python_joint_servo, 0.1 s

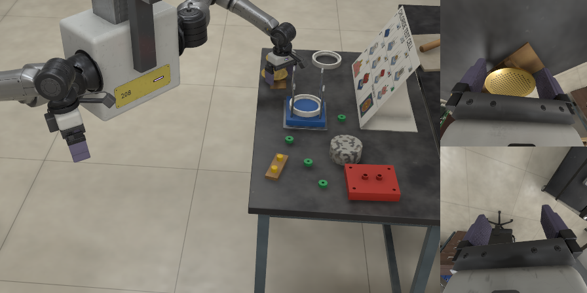R joints 5 108 22 127 -61 92 -26, 334 -382 1180, 13 6 -99, 92 -37 10, 94. L joints 93 133 -117 116 -103 70 -22, 91 628 828, 0 0 -100, -15 -99 0, 93. Torso joints 292. Base. Camera 1418 -962 2088, -57 55 -61, 69 72 0
right.servo_j([0.091, 1.889, 0.386, 2.212, -1.071, 1.598, -0.459])
right.gripper.move(0.094)
left.servo_j([1.630, 2.326, -2.037, 2.029, -1.804, 1.216, -0.392])
left.gripper.move(0.093)
torso.move(0.292)
base.move(0.000, 0.000, 0.000)

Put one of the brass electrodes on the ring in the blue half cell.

left.servo_j([1.622, 2.328, -2.021, 2.036, -1.797, 1.225, -0.392])
left.gripper.move(0.085)
